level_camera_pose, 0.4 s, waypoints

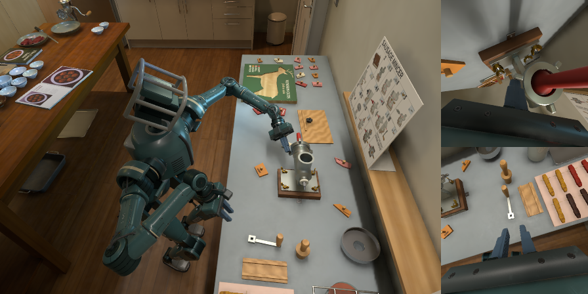R -14 891 509, 48 87 -11, -22 0 -98, 23. L 271 1000 911, 22 38 -90, 76 -64 -8, 0. Base. Camera 1118, -4 73 69, 100 5 0
R496723377548587489478500402023 L568750478522538410576436492000 B500500500

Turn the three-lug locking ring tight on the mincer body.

R496723377549587489478500402023 L574735483523538410576436492000
